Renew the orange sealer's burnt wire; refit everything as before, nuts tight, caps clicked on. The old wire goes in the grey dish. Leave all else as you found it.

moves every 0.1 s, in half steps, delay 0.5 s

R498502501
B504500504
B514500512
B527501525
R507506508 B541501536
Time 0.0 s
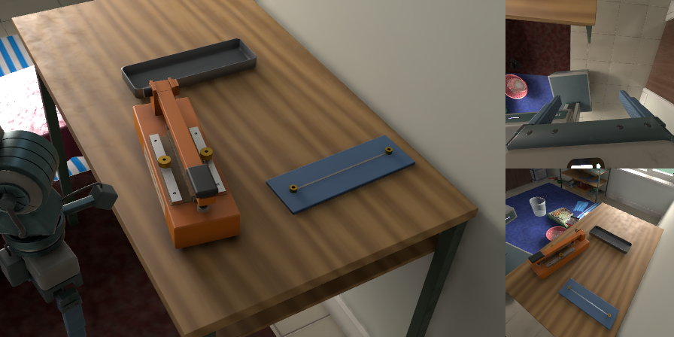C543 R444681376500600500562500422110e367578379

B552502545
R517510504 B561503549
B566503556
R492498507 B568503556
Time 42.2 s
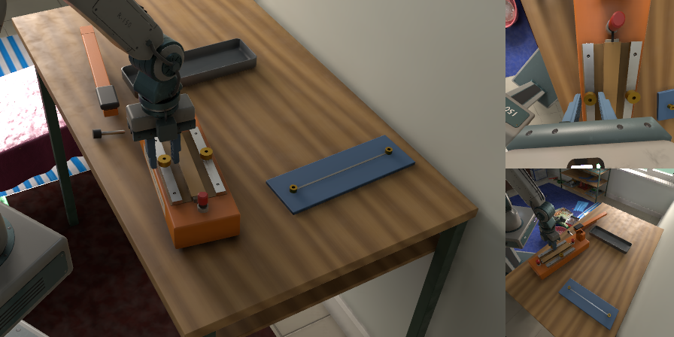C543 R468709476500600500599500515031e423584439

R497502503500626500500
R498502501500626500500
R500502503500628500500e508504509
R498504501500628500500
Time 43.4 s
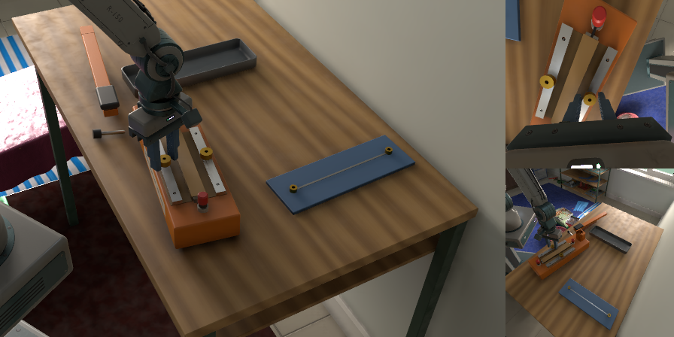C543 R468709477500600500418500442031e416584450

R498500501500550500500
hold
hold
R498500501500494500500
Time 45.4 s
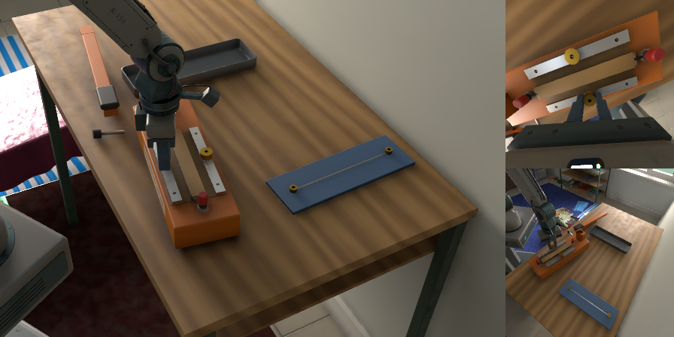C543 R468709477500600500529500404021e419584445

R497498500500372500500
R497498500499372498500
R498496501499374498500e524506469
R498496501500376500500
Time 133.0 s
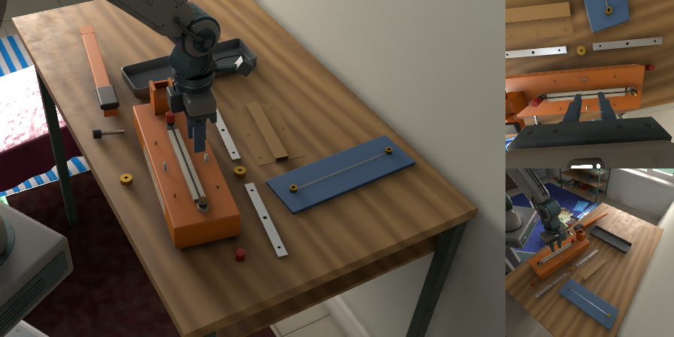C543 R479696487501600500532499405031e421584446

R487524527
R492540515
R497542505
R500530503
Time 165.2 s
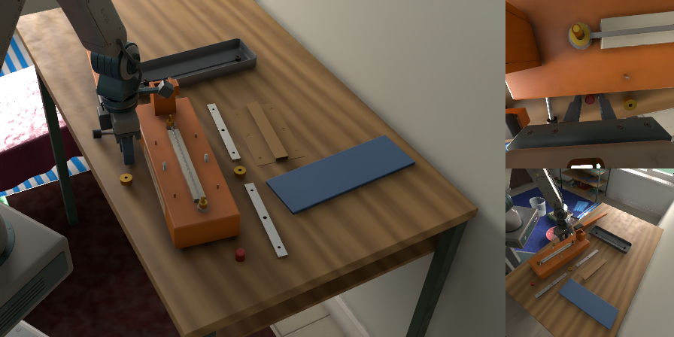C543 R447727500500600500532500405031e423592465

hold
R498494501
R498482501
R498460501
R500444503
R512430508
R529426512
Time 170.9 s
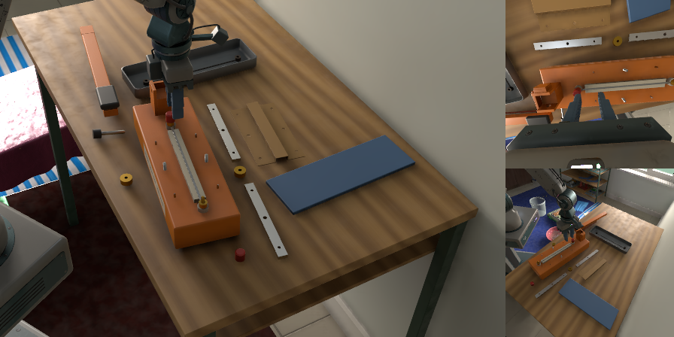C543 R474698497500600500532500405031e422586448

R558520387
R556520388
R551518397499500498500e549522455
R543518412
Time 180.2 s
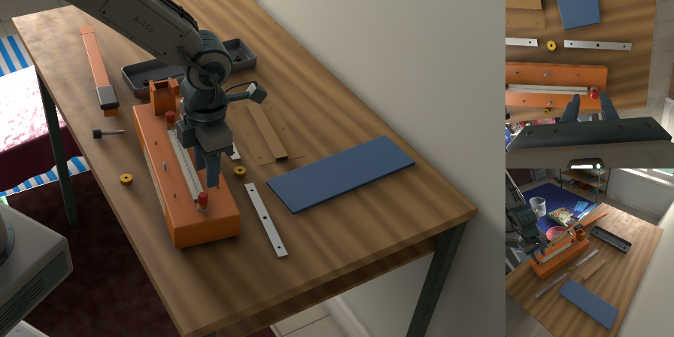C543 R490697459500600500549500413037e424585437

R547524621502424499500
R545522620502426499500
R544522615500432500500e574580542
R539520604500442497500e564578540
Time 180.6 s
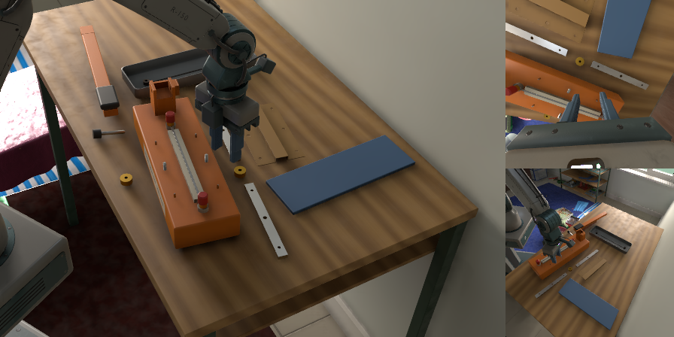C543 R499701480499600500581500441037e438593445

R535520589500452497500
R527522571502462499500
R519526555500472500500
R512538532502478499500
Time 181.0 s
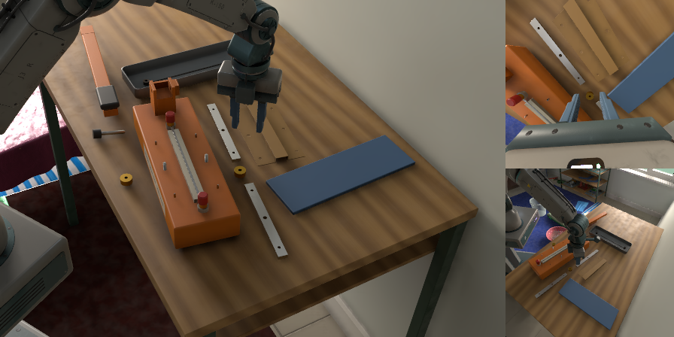C543 R510706507499600500600501496037e452606455

R503546516502482499500
R500542503
R498528501500496500500
hold
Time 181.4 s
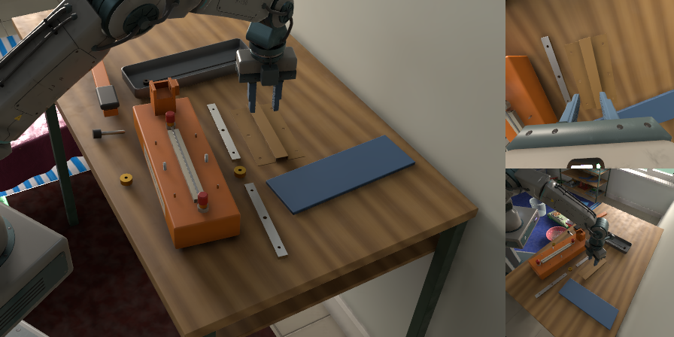C543 R516709521500600500598501522037e459619464

hold
hold
hold
hold
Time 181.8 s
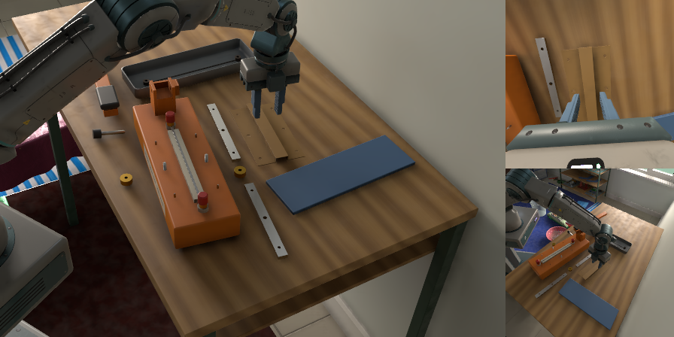C543 R517717524500600500595500532037e462623465

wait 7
R499512498
R499522498499500498500
R499536498
R498540501
R499538498
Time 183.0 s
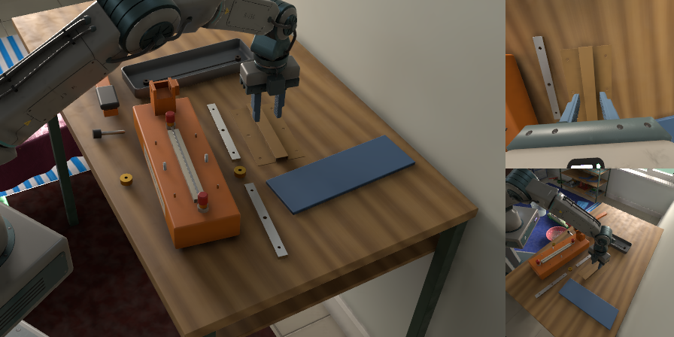C543 R517718524500600500595500532037e462623465

R500526500
R498514501
hold
hold
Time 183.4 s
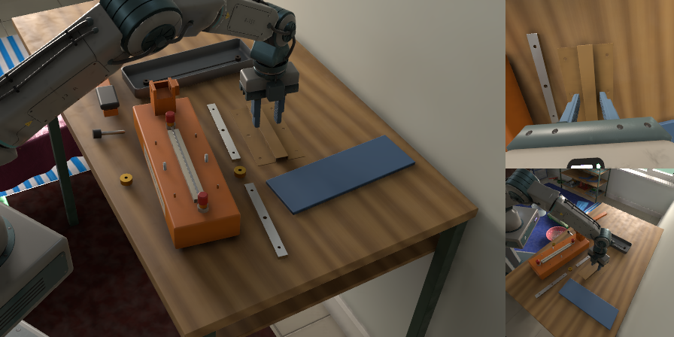C543 R517723524500600499595500532037e463626466

R497500500502500499463
hold
hold
R498502501
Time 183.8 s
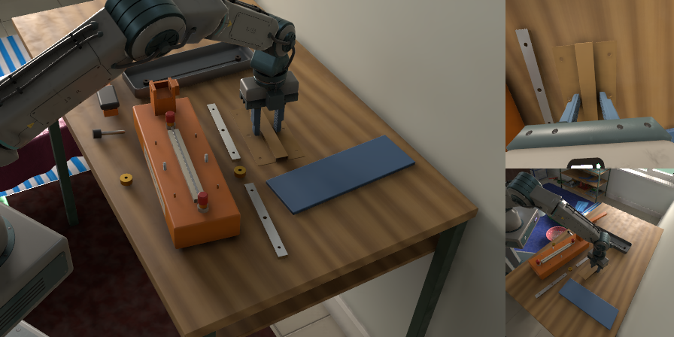C543 R517727524500600500595500532037e464628467

hold
hold
R498492501
R498480501
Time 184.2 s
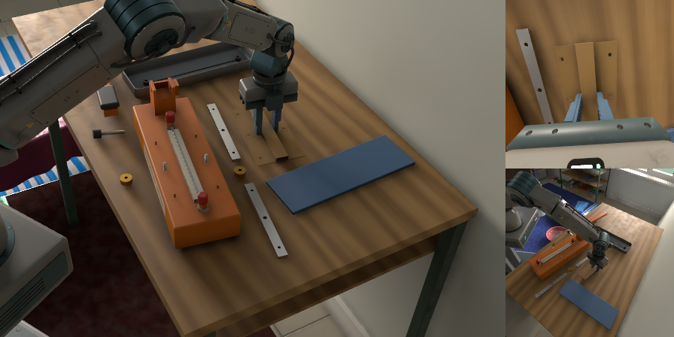C543 R517727524501600500595499532026e463627466

R498456501
R497438500
R496416498
R492406494
R477414480
R463434463
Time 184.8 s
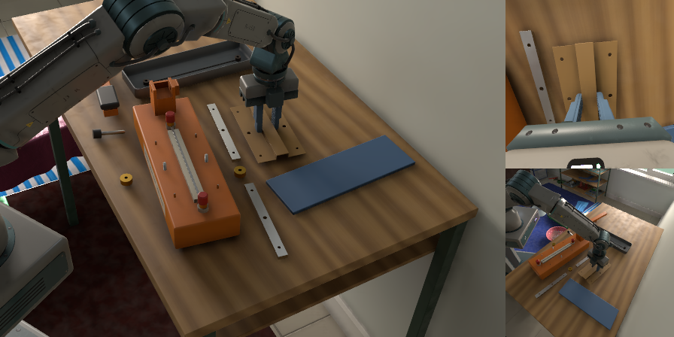C543 R517721524501600500595499532026e463625466

R443462441
R429482421
R417496410
R413498406
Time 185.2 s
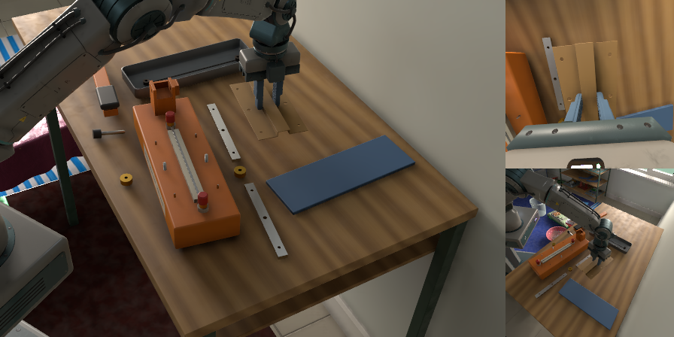C543 R516705522501600500595499532026e457615462

R412502407e442444433
R416502409e442452439
R424502418e446460449
R435502432
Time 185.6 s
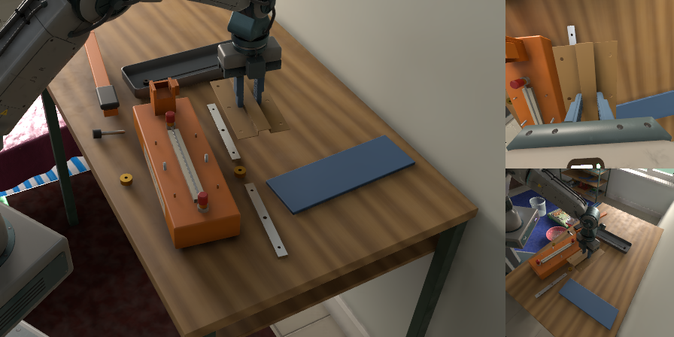C543 R500699505501600501595499532026e447600451

R449506447
R463512460
R478524477
R489536491
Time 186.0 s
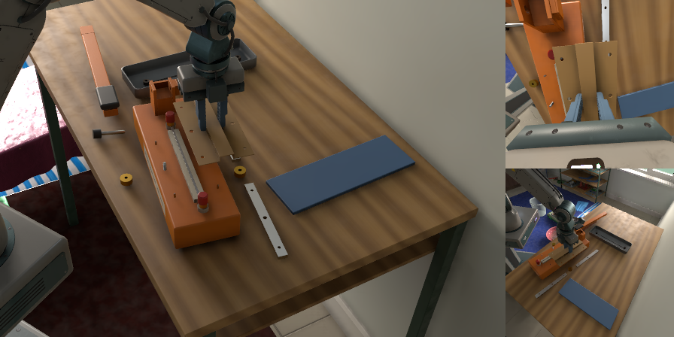C543 R486700489501600501595499532026e433589440

R497536500
R498526501
R498512501
R498506501
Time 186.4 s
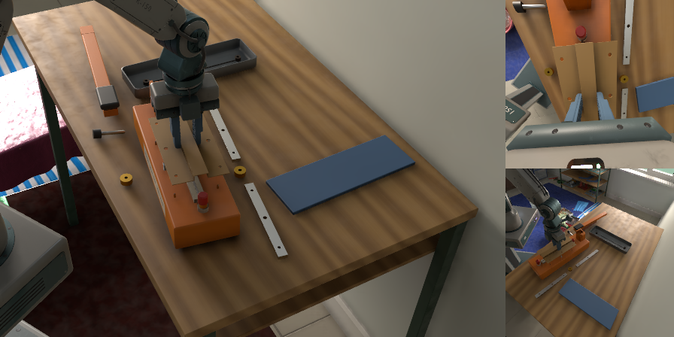C543 R478702480501600500595499532026e426585436

hold
hold
hold
hold
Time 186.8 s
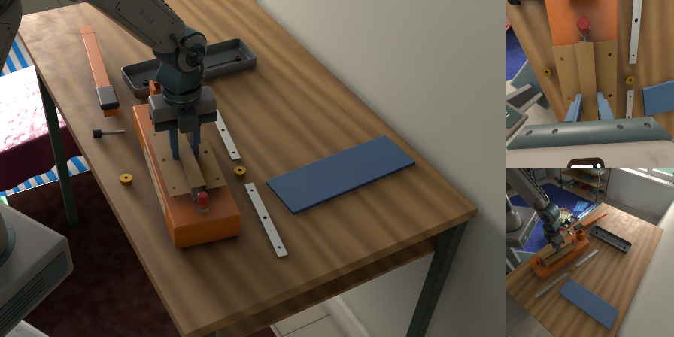C543 R478707479501600500595499532026e429587437

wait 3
R498502504
hold
hold
R498506501
R498510501
R497514503
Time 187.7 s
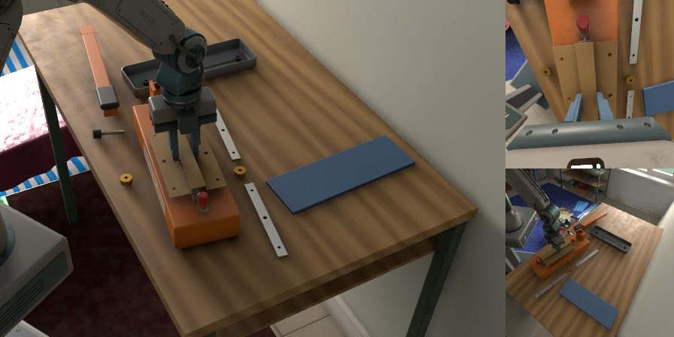C543 R478707480501600500595499532026e429587437

R497514503
R498514501
R500514503
R500514503
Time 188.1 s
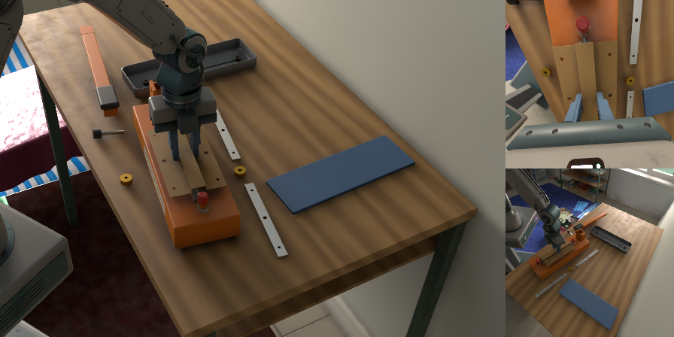C543 R478708480501600500595499532026e430587438

R498514501
R498512501
R497510503
hold
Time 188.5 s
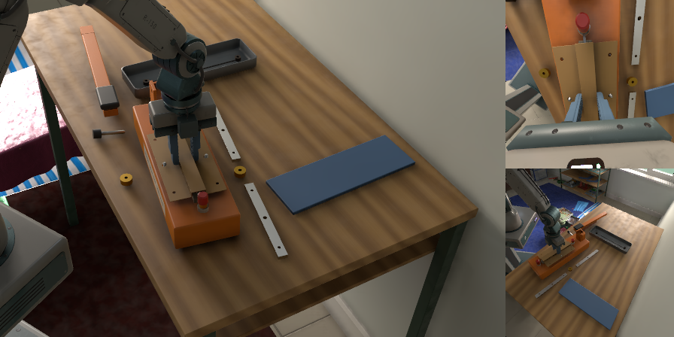C543 R478710480501600500595499532026e432588438

hold
hold
R498502501502500499511
hold
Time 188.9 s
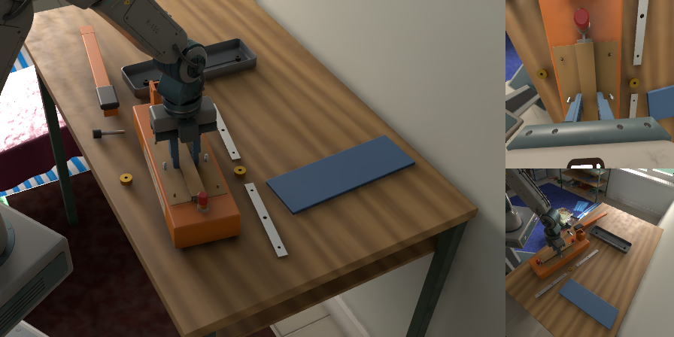C543 R478712480501600500595499532026e433589439

hold
R498504501
hold
hold
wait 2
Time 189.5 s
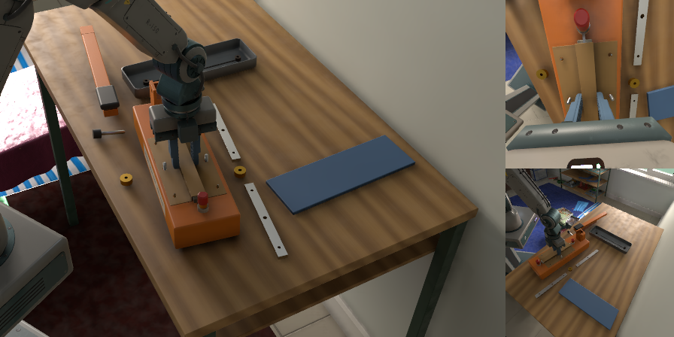C543 R478712480501600500595499532026e433589439

hold
hold
R498490501
R498478501499500498489
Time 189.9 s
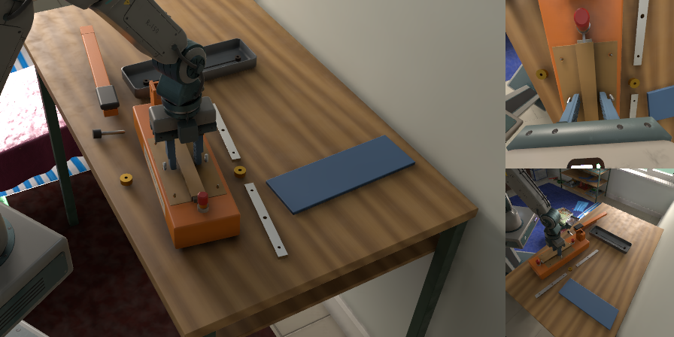C543 R478712480501600501595499532037e433589439

R500460503
R500450506
R504456517
R509474532
R518498558
R530514580
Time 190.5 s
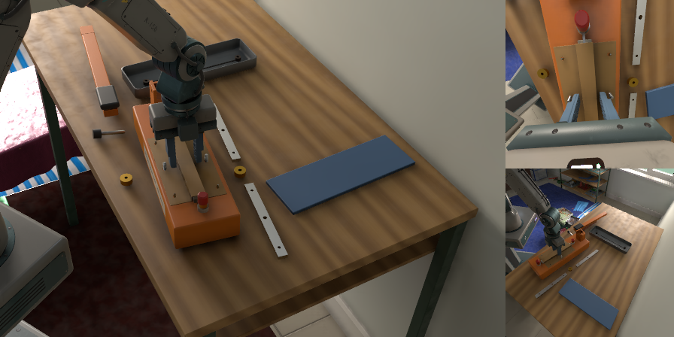C543 R478708480502600500595498532026e430587438

R536526603
R541530618
R542530619500502500500
R539526609e570568556
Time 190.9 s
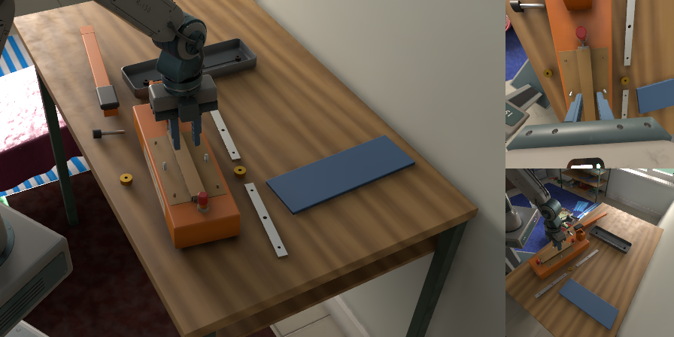C543 R480701486502600500595498532026e429587439

R532526589500500500500e558562545
R525528568e543552537
R514540541
R507548520
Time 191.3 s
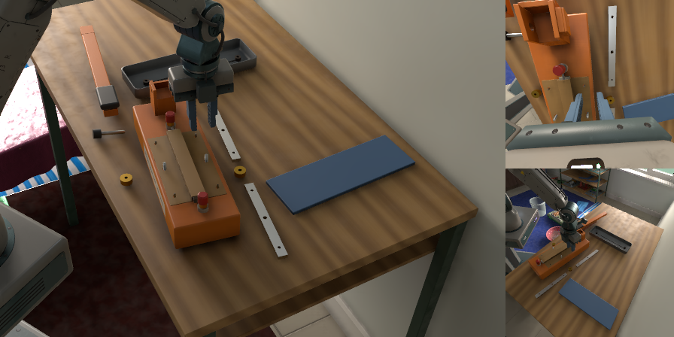C543 R488706508501600500595499532026e442597452

R501544507
R500530503
R498516501
hold
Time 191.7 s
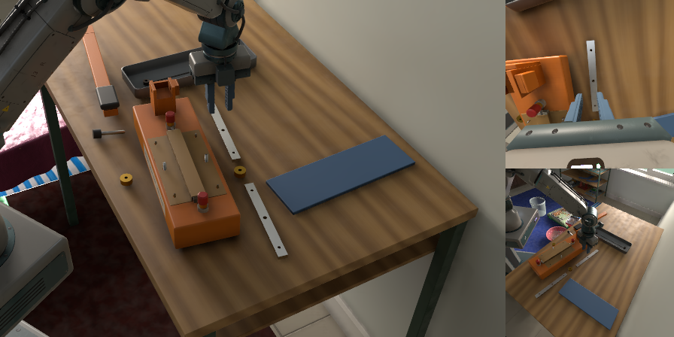C543 R494711521501600499595500532026e450607461

hold
R497502500
hold
hold
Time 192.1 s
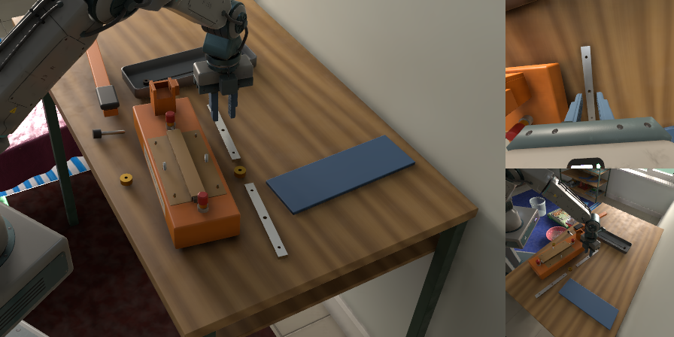C543 R494719523501600500595499532026e452610464

hold
hold
hold
R498512501
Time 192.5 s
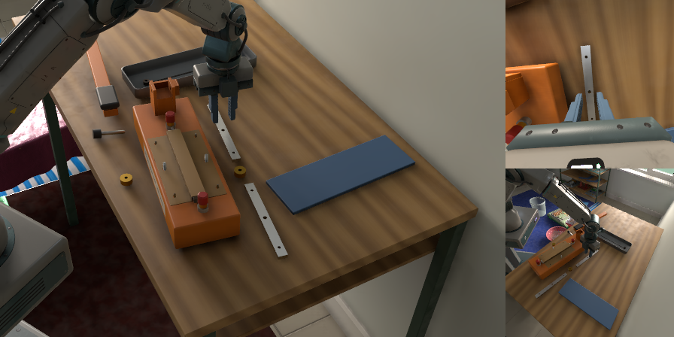C543 R494719523501600500595499532026e452610463

R498522501500500503500
R498536501
R498540501
R498536501
R497526503
hold
R498506501
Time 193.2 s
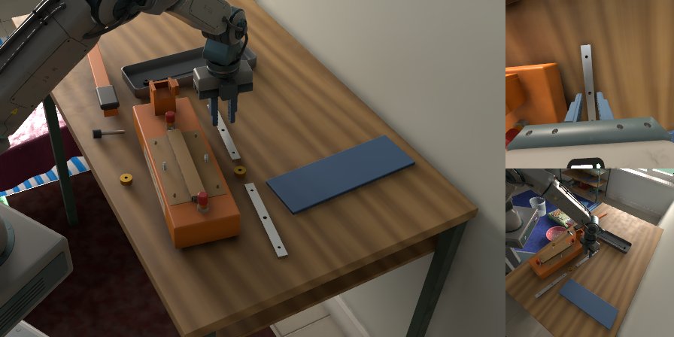C543 R494722522500600500595500532026e454612464

hold
R498502501500500500474
R498502501
hold
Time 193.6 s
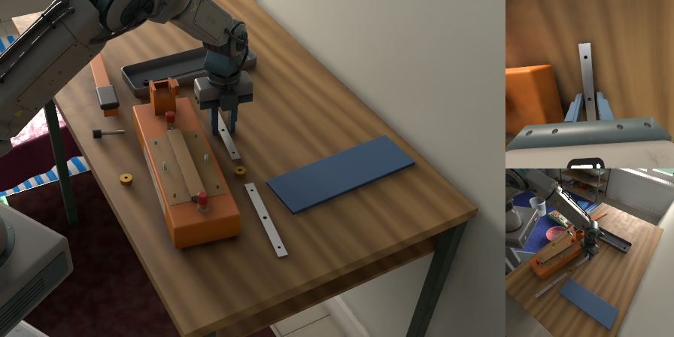C543 R494727523500600500595500532026e455615466

hold
hold
hold
R498492501
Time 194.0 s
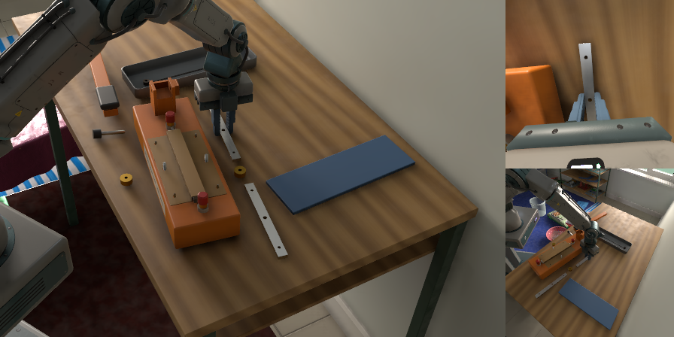C543 R494728523500600500595500532017e455615466

R498478501
R498454501
R498432501
R497406500
R496390495
R488390484
R478404466
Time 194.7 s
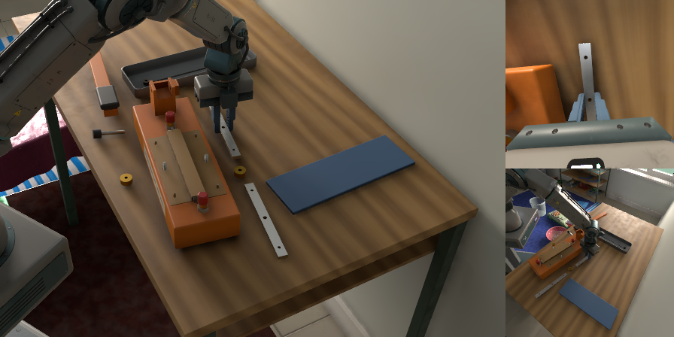C543 R494723523500600500595500532017e454613465

R463430439
R449454417
R439480399
R436494389
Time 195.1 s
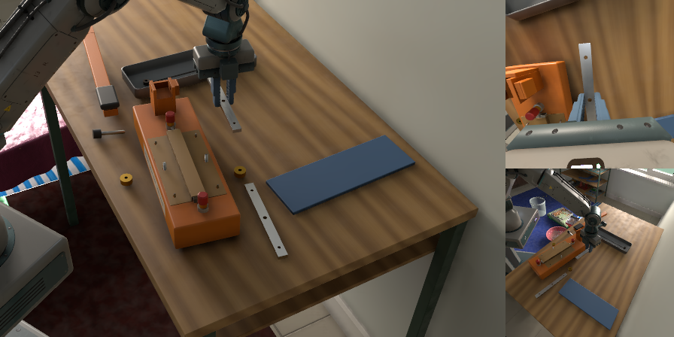C543 R493702521500600500595500532017e447603459

R434502387
R438502395
R446506410
R457514426
